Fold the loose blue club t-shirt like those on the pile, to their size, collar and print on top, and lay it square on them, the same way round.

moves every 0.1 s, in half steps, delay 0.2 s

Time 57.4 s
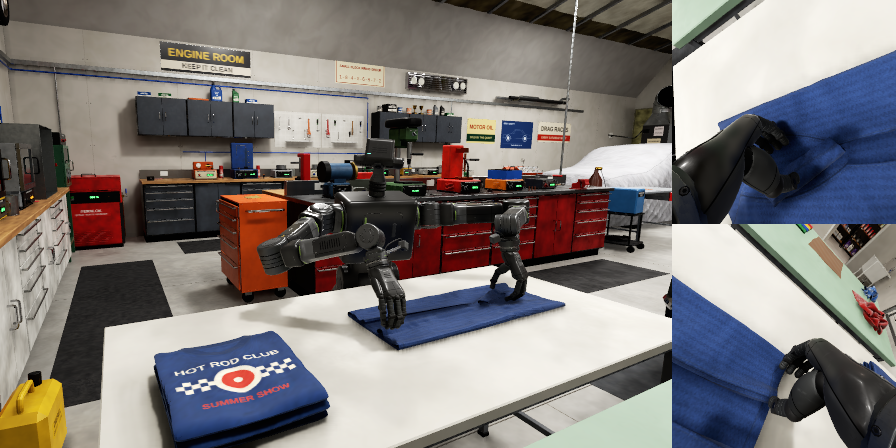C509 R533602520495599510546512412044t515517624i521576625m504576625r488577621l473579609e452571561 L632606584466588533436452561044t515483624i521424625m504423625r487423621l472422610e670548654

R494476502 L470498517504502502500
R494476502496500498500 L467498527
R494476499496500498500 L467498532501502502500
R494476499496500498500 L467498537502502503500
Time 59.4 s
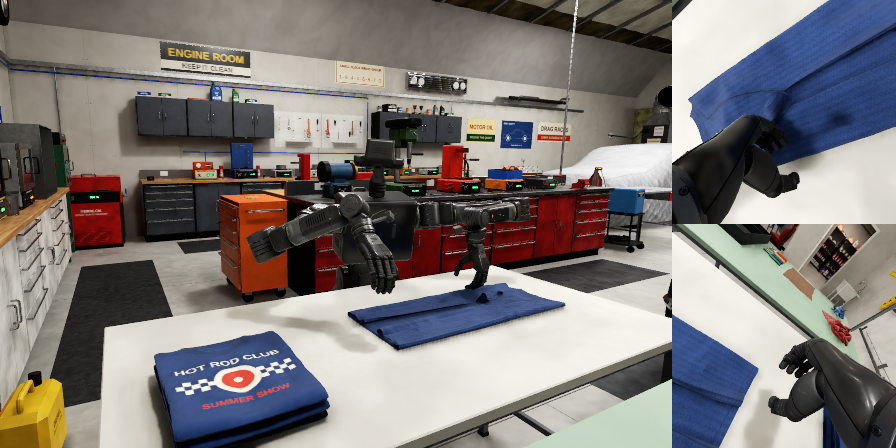C509 R526579516502600494546494411044t515517624i521576625m504576625r488577621l473579609e444563563 L607601605465583544449444565044t515483624i521424625m504423625r487423621l472422610e670546655

R492480499 L490472497
L497490500500504500500
hold
hold
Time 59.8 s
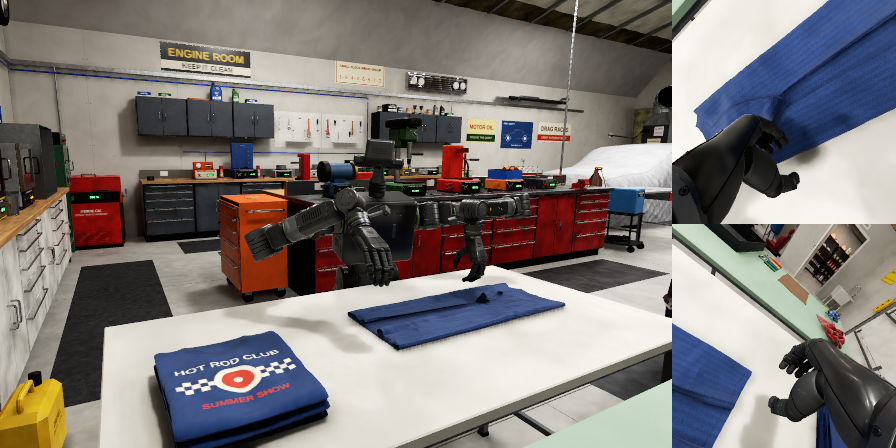C509 R525575515505600491546490412044t515517624i521576625m504576625r488577621l473579609e443562564 L605595605469583547455444569044t515483624i521424625m504423625r487423621l472422610e669543652

hold
hold
L508498474494500502500t500503500i500497500m500497500r500497500l500496500
L519496449488502504500t500508500i500491500m500492500r500491500l500491500
L524496438486502505500t500512500i500487500m500488500r500487500l500488499
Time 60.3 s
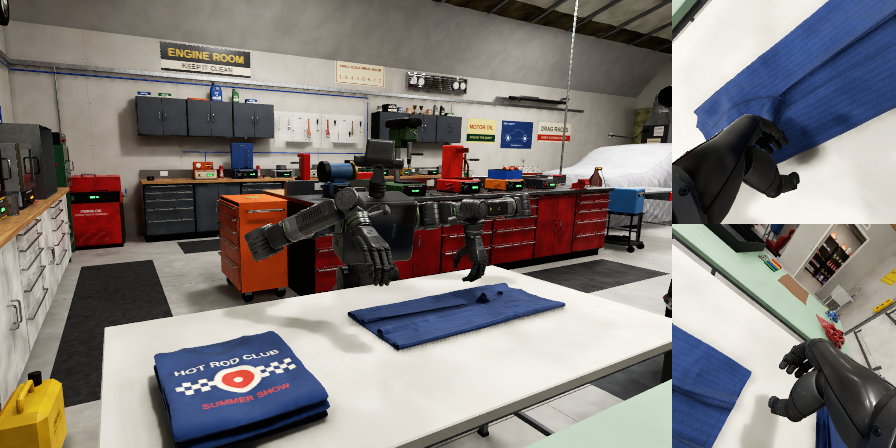C509 R525575516505600491546490412044t515517624i521576625m504576625r488577621l473579609e443561564 L605595605469583547455444569044t515483624i521424625m504423625r487423621l472422610e669543652

L523496441486502505500t500510500r500490500
L521496447487500502500l500496499
L518498454487500502500
R498498501 L514498462488500501500
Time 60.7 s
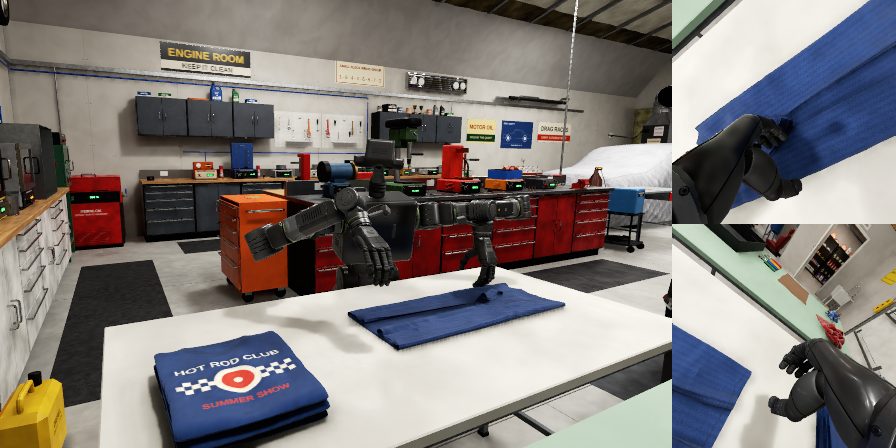C509 R525575516504600491546490412044t515517624i521576625m504576625r488577621l473579609e443562564 L610595593467585541458448574066t515493624i521412625m504413625r487411622l472410609e669544651

L512498469490500500500e500494500
L508496477491500502500e498496497
L505498486493500500500e500502500
L502512496493500498500e502508503
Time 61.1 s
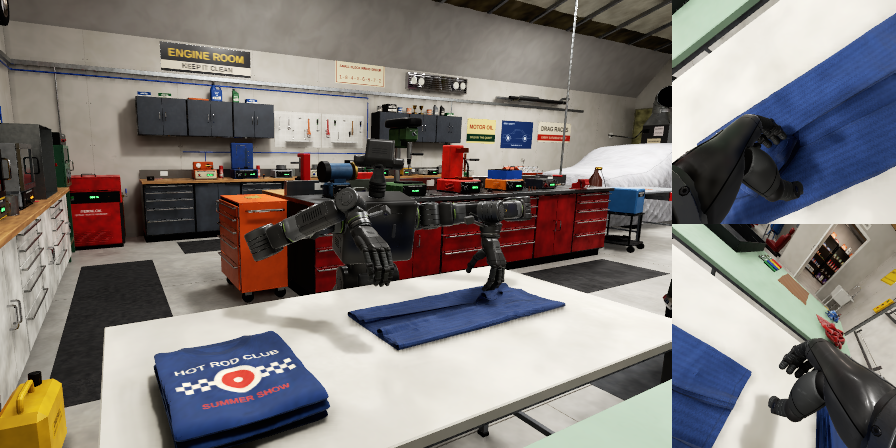C509 R525575515504600491546490412044t515517624i521576625m504576625r488577621l473579609e443561564 L613595584466588534458454578070t515495624i521411625m504411625r487410622l472409609e669545650

L500518497493500498500
L501534502493500498500
L501542502
L500540503496500498500
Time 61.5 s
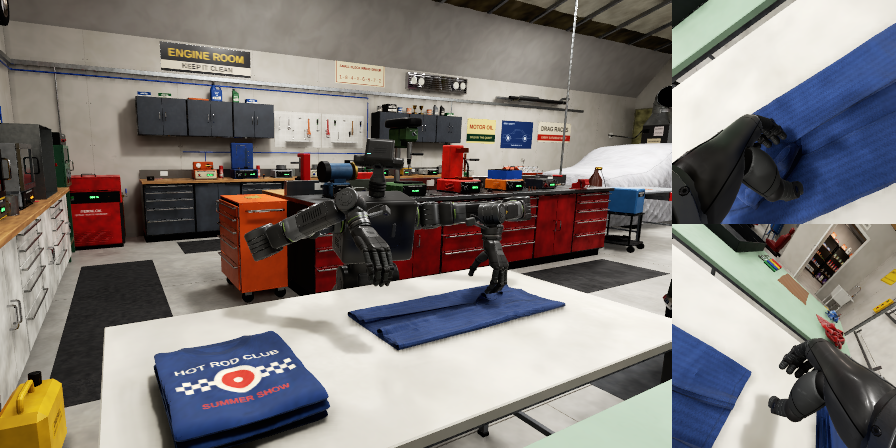C509 R525575515504600491546490412044t515517624i521576625m504576625r488577621l473579609e443561564 L614598581467590529458458581070t515495624i521411625m504411625r487410622l472409609e669546651

L497530502
L495514506
L492504513
L489498523
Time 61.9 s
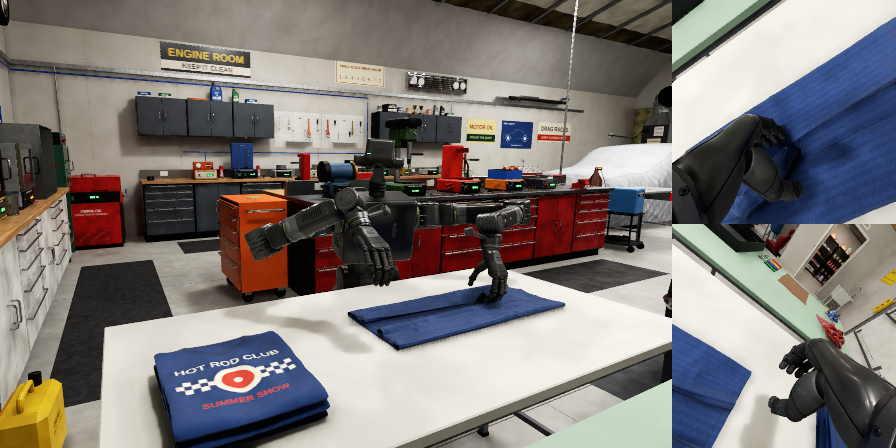C509 R525575515505600491546490412044t515517624i521576625m504576625r488577621l473579609e443561564 L614605581468591527458461582070t515495624i521411625m504411625r487410622l472409609e669549651

L485496531
L480496537
L478496541
L476498542
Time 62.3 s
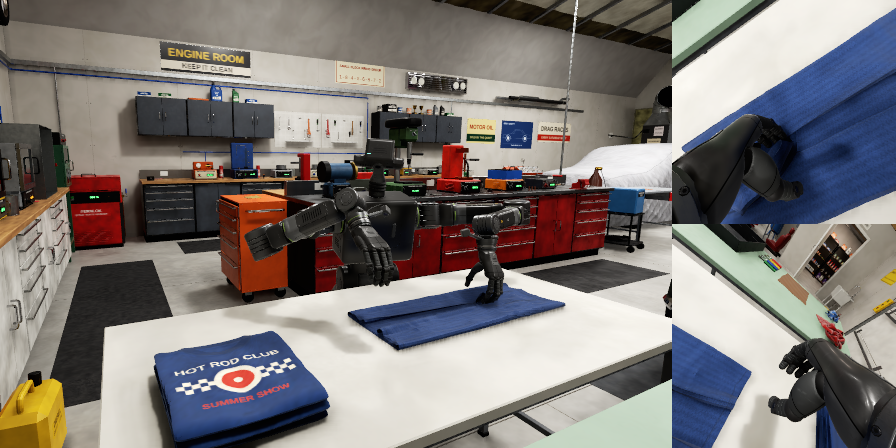C509 R525575515505600491546490412044t515517624i521576625m504576625r488577621l473579609e443561564 L612606585468591527458461582070t515495624i521411625m504411625r487410622l472409609e670549653

L478498544503500500500
L480496540
L485496533e501494512
L490498520501500502500
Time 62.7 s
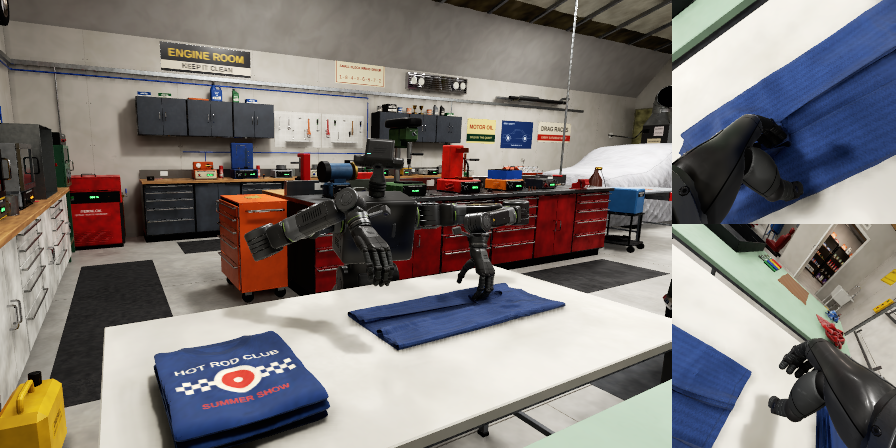C509 R525575515505600491546490412044t515517624i521576625m504576625r488577621l473579609e443561564 L607606595468591528458460581070t515495624i521411625m504411625r487410622l472409609e670550657

L496498508
hold
hold
hold
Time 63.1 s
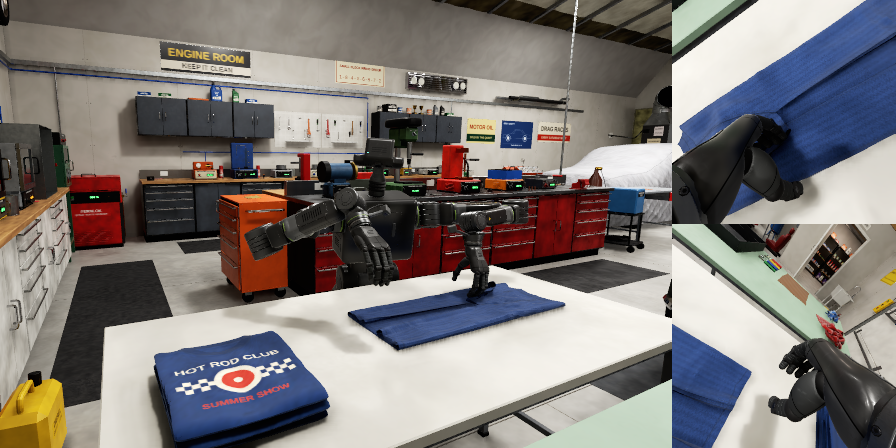C509 R525575516504600491546490412044t515517624i521576625m504576625r488577621l473579609e443561564 L606605598467590528458459581070t515495624i521411625m504411625r487410622l472409609e670549658

hold
hold
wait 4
L495496514510500503500t500496500i500504500m500503500r500503500l500503501
L491496524518500507500t500494500i500506500m500505500r500505500l500505501
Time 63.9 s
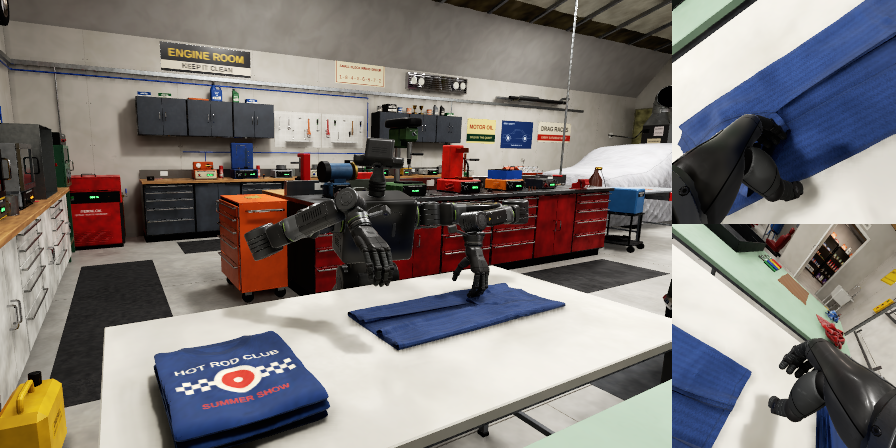C509 R525575515505600491546490412044t515517624i521576625m504576625r488577621l473579609e443561564 L606605598467590528458459581070t515495624i521411625m504411625r487410622l472409609e670549658

L487494527520502507500t500494500i500506500m500505500r500505500
L488492524518502507500t500495500i500506500m500505500r500505500l500504500
L489488518514502505500i500502500m500501500r500507500l500505499
L490486510508502504500t501486499i500507500m500504500r500507500l500506500
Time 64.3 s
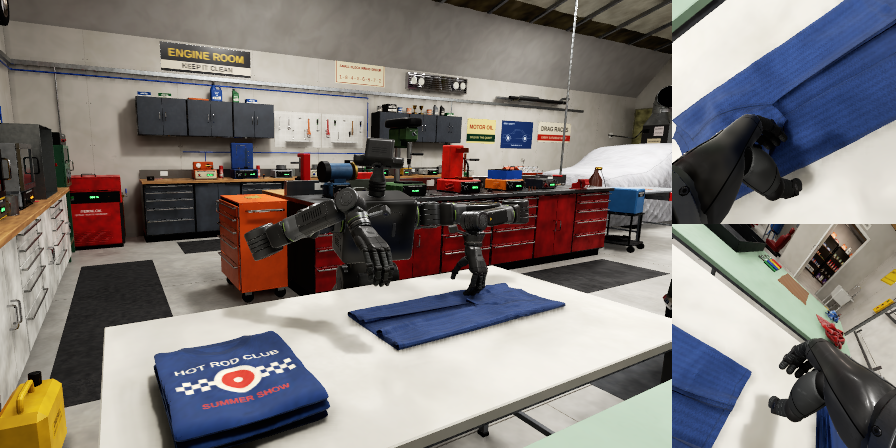C509 R525575515505600491546490412044t515517624i521576625m504576625r488577621l473579609e443561564 L604605602464585538460449576059t515490624i521417625m504416625r487415622l472414610e670548657

L488482504504506499500t500498500i500501500m500501500r500503500l500502500
L484480499501510494500t500488499i500507500m500505500l500501500
L475476493498518491500t499505500i500498500m500501500r500498500l500498500
L470472490499524488500
